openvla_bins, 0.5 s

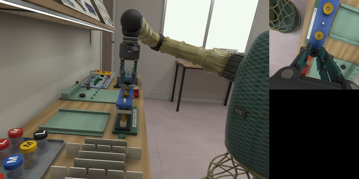R -29 -46 698, -8 95 30, -100 -8 -1, 27. Base. Camera 315, 7 -95 -30

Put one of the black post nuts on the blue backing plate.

128 131 129 128 128 128 51 128 128 128
